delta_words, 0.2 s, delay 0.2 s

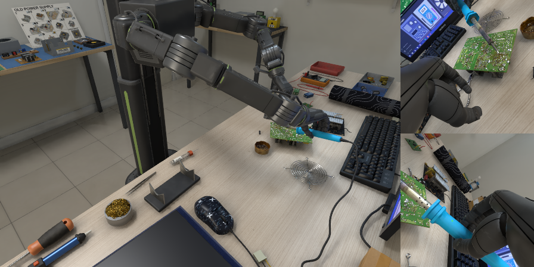R 363 437 635, 47 88 2, 69 -39 61, 16, tips 13 23 105, 17 51 106, 4 51 105, -10 51 103, -23 47 92. L 316 466 871, -5 100 -5, -55 1 83, 13, tips 13 -21 104, 13 -58 105, 5 -36 62, -8 -33 55, -18 -33 50. Base. Camera 553, 0 57 82, 100 1 0

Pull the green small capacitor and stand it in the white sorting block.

R right 0 tipaway 0 close 15t500514496i500491497m499496498r500499500l500500500 L left 10 up 1 near 21 tipaway 3 cw 3 tipright 3 close 1t500500500i500500500m500500500r500499500l500500500
